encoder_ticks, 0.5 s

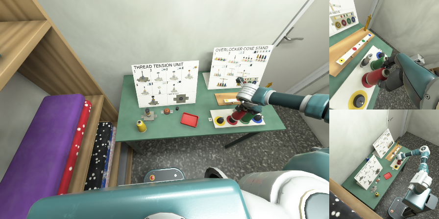R joints 90 76 -126 101 -132 75 -47, 417 -497 152, 2 0 -100, 0 -100 0, 35, tips 15 21 124, 24 71 126, 6 70 125, -10 42 56, -22 41 51. Torso joints 833. Base. Head -5 60. Camera 119 -12 757, 50 -4 -87, -9 -100 0
3067,2908,609,3192,547,2903,1518,35,15,21,124,24,71,126,6,70,125,-10,42,56,-22,41,51,833,0,0,2048,1992,2732

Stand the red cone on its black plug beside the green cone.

2996,2857,600,3134,535,2842,1569,20,16,33,122,23,64,124,6,66,123,-10,42,56,-21,41,52,833,0,0,2048,1992,2731
